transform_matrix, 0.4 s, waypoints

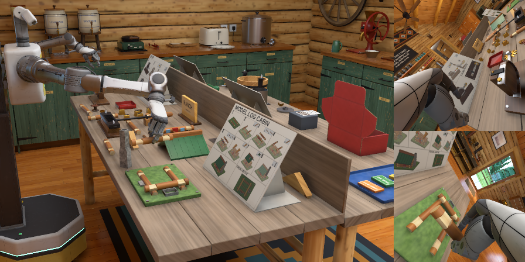R 471 -883 157, -40 -2 -92, 6 -100 0, 10, tips 15 32 134, 17 68 135, 7 48 68, -12 46 60. L 501 560 202, 41 -7 -91, -63 70 -34, 21, tips 14 -25 134, 16 -77 135, 6 -47 81, -11 -44 71. Base. Camera 25 -2426 729, 36 88 -32, 93 -38 0
right matrix: 0.915 0.058 -0.400 0.471 0.053 -0.998 -0.025 -0.883 -0.401 0.002 -0.916 0.157; gripper: 0.010; thumb: 0.015 0.032 0.134; index: 0.017 0.068 0.135; middle: 0.007 0.048 0.068; ring: -0.012 0.046 0.060
left matrix: -0.657 -0.634 0.407 0.501 -0.715 0.695 -0.071 0.560 -0.238 -0.338 -0.910 0.202; gripper: 0.021; thumb: 0.014 -0.025 0.134; index: 0.016 -0.077 0.135; middle: 0.006 -0.047 0.081; ring: -0.011 -0.044 0.071
base: 0.000 0.000 0.000

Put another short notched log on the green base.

right matrix: 0.916 0.021 -0.401 0.470 0.011 -1.000 -0.027 -0.903 -0.401 0.021 -0.916 0.067; gripper: 0.000; thumb: 0.016 0.048 0.129; index: 0.019 0.053 0.130
left matrix: -0.657 -0.634 0.407 0.501 -0.715 0.695 -0.071 0.560 -0.238 -0.338 -0.911 0.202; middle: 0.006 -0.047 0.080; ring: -0.011 -0.043 0.071
